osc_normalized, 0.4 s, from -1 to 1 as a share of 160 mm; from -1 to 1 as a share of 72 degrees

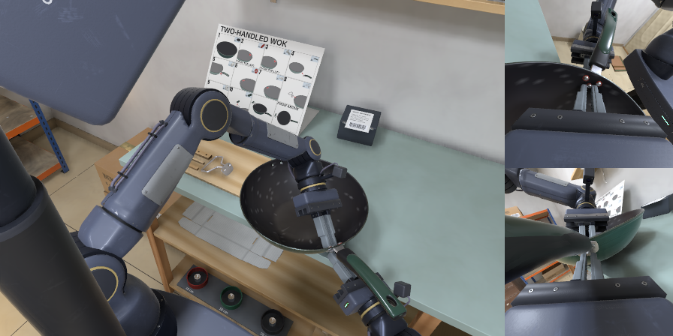R 425 -129 55, 55 84 7, 81 -51 -29, 7. L 445 -103 68, -57 -62 -54, -82 45 35, 8. Base. Camera -70 -199 746, 64 38 -67, 51 -86 0

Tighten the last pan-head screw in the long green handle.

[0.000, 0.000, 0.000, 0.000, 0.000, 0.000, 0.92, 0.008, -0.005, -0.002, -0.215, -0.274, -0.126, 0.89, 0.000, 0.000, 0.000]
